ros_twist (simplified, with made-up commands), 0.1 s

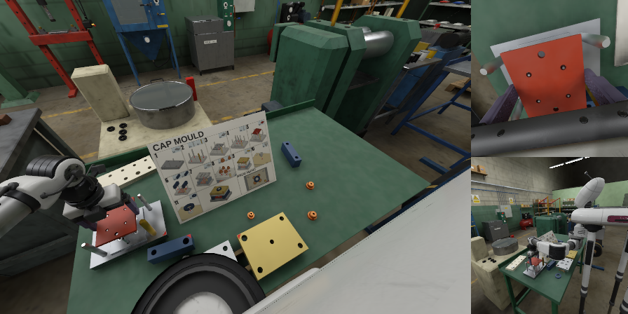R 587 197 114, 0 0 -100, 1 -100 0, 102. Base. Head -26 47. Camera 242 -34 606, 62 -30 -73, -43 -90 0

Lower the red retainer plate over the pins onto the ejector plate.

twist: {linear: {x: -0.004, y: -0.001, z: -0.021}, angular: {x: 0.00, y: 0.00, z: 0.00}}
gripper: {position: 0.092}
cmd_vel: {linear: {x: 0.000, y: 0.000}, angular: {z: 0.00}}
head: {pan: 0.00, tilt: 0.00}
